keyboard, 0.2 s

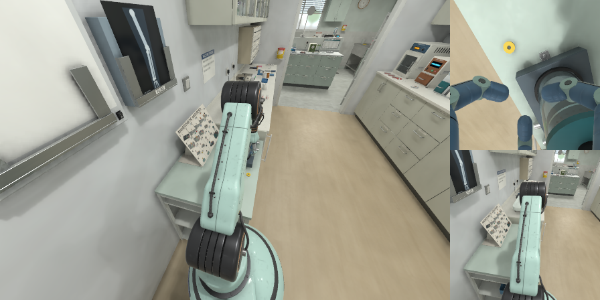R 144 604 686, -1 100 0, -35 0 94, 40, tips 0 -28 132, 24 14 132, -24 14 133. Base. Head -89 41. Camera 774, 0 66 75, 100 0 0

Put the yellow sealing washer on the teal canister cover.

> d5 f46 s25 e6
